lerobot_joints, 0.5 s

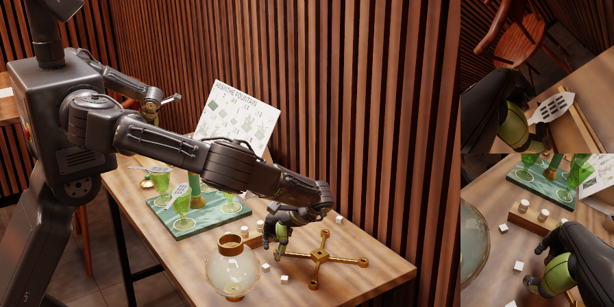R joints 76 58 -112 71 139 -65 -92, 398 -333 55, -26 2 -97, 5 100 0, 23, tips 15 20 124, 15 73 125, 6 43 74, -10 40 66, -22 39 60. L joints 69 67 -104 82 49 -73 123, 427 554 46, 0 0 -100, -1 -100 0, 28, tips 16 -17 106, 16 -77 108, 6 -44 74, -10 -40 66, -22 -39 59. Torso joints 441. Base. Camera -186 -1270 858, 42 80 -43, 87 -49 -7
{"right_j1.pos": 75.9, "right_j2.pos": 58.1, "right_j3.pos": -112.4, "right_j4.pos": 71.5, "right_j5.pos": 138.6, "right_j6.pos": -65.0, "right_j7.pos": -91.7, "right_grip.pos": 24, "right_thumb_x.pos": 14.8, "right_thumb_y.pos": 20.5, "right_thumb_z.pos": 124.2, "right_index_x.pos": 15.2, "right_index_y.pos": 73.3, "right_index_z.pos": 124.9, "right_middle_x.pos": 6.1, "right_middle_y.pos": 43.4, "right_middle_z.pos": 74.5, "right_ring_x.pos": -9.9, "right_ring_y.pos": 40.2, "right_ring_z.pos": 66.1, "right_little_x.pos": -21.6, "right_little_y.pos": 39.5, "right_little_z.pos": 60.0, "left_j1.pos": 69.5, "left_j2.pos": 66.8, "left_j3.pos": -103.8, "left_j4.pos": 81.9, "left_j5.pos": 48.9, "left_j6.pos": -73.0, "left_j7.pos": 123.2, "left_grip.pos": 29, "left_thumb_x.pos": 15.8, "left_thumb_y.pos": -17.1, "left_thumb_z.pos": 106.5, "left_index_x.pos": 16.3, "left_index_y.pos": -76.6, "left_index_z.pos": 107.6, "left_middle_x.pos": 6.2, "left_middle_y.pos": -43.6, "left_middle_z.pos": 73.9, "left_ring_x.pos": -9.8, "left_ring_y.pos": -39.9, "left_ring_z.pos": 65.8, "left_little_x.pos": -21.6, "left_little_y.pos": -38.9, "left_little_z.pos": 59.3, "t1.pos": 441.1, "forward.pos": 0.0, "left.pos": 0.0, "turn_left.pos": 0.0}

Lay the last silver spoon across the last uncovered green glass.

{"right_j1.pos": 75.9, "right_j2.pos": 58.1, "right_j3.pos": -112.4, "right_j4.pos": 71.4, "right_j5.pos": 138.6, "right_j6.pos": -65.0, "right_j7.pos": -91.7, "right_grip.pos": 24, "right_thumb_x.pos": 15.1, "right_thumb_y.pos": 20.4, "right_thumb_z.pos": 124.3, "right_index_x.pos": 15.0, "right_index_y.pos": 73.4, "right_index_z.pos": 124.8, "right_middle_x.pos": 6.8, "right_middle_y.pos": 43.4, "right_middle_z.pos": 74.3, "right_ring_x.pos": -10.3, "right_ring_y.pos": 40.2, "right_ring_z.pos": 65.7, "right_little_x.pos": -21.4, "right_little_y.pos": 39.5, "right_little_z.pos": 60.1, "left_j1.pos": 65.5, "left_j2.pos": 66.3, "left_j3.pos": -104.3, "left_j4.pos": 81.0, "left_j5.pos": 47.5, "left_j6.pos": -70.2, "left_j7.pos": 126.7, "left_grip.pos": 29, "left_thumb_x.pos": 15.8, "left_thumb_y.pos": -16.8, "left_thumb_z.pos": 106.3, "left_index_x.pos": 16.3, "left_index_y.pos": -76.6, "left_index_z.pos": 107.6, "left_middle_x.pos": 6.2, "left_middle_y.pos": -43.6, "left_middle_z.pos": 74.0, "left_ring_x.pos": -9.9, "left_ring_y.pos": -39.8, "left_ring_z.pos": 65.7, "left_little_x.pos": -21.0, "left_little_y.pos": -38.9, "left_little_z.pos": 59.3, "t1.pos": 441.1, "forward.pos": -0.2, "left.pos": -0.1, "turn_left.pos": 0.0}
